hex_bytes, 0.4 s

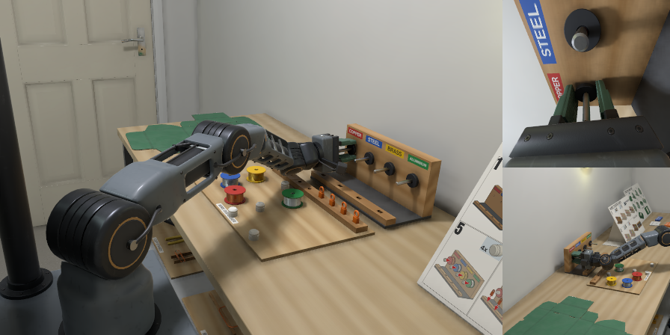R 279 423 1221, 91 -2 42, 7 99 -11, 32. Base. Camera 1314, 1 37 93, 100 -2 0

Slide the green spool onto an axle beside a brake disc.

7FC8047FE8008008004B0800800800
